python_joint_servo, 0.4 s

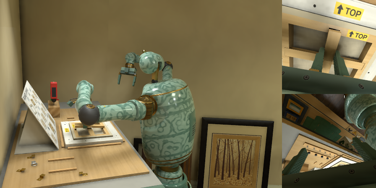R joints -5 116 38 101 -77 108 83, 451 -332 1082, 0 39 -92, -100 0 0, 110. L joints 108 65 -79 124 -125 125 57, 435 279 943, 1 0 -100, 64 -76 1, 23. Torso joints 201. Base. Camera -301 1479 1450, 32 -92 -22, -94 -34 5
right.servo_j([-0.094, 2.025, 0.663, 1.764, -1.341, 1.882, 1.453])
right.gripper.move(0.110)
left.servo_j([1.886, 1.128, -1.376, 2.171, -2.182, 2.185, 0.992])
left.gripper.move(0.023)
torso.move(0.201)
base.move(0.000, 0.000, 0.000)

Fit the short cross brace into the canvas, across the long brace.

left.servo_j([1.820, 1.184, -1.315, 2.190, -2.116, 2.083, 1.034])
left.gripper.move(0.000)
